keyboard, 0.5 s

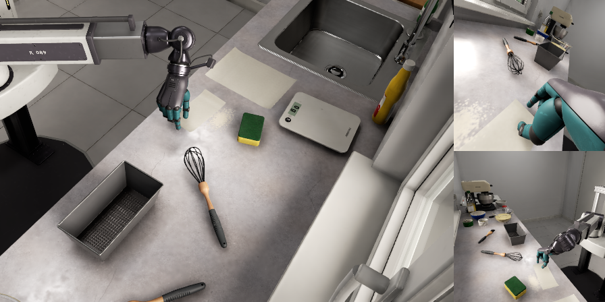R -21 980 886, 20 98 -9, -38 0 -93, 16, tips 15 23 122, 15 72 123, 7 36 87, -8 31 79, -18 32 70. Camera 1000, 9 78 62, 99 -11 0

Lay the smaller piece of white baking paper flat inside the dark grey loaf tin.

> d1 f8 w1 x1
